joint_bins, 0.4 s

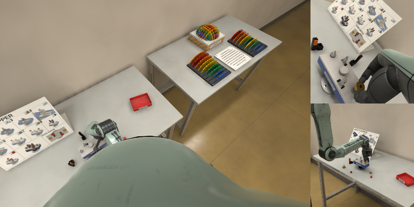R joints -29 -3 102 17 -66 -29, 452 286 115, 0 0 -100, 57 82 0, 8, tips 19 36 148, 21 76 150, 9 52 78, -13 50 70. Torso joints 842. Base. Camera 99 -10 988, 53 -8 -85, -15 -99 0

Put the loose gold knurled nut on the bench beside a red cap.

142 119 161 133 101 122 0 128 128 128 128 128 128 128 130 128 128 129 127 128 128 128 128
